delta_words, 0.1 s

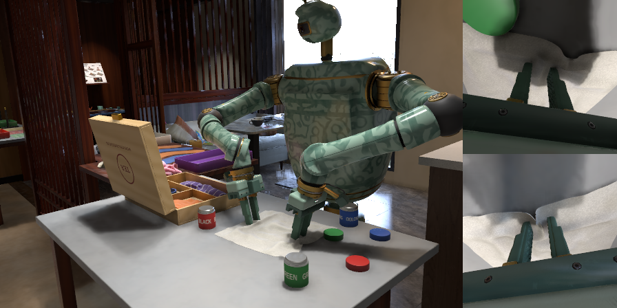R 42 422 1063, 17 97 -19, 69 2 72, 22. L 159 422 950, -20 97 15, -69 -3 -72, 23. Base. Camera 437, -1 21 98, 100 5 0

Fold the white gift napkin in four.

R left 1 down 4 tipaway 0 close 1 L down 4 near 1 tipaway 0 close 1 B500500500
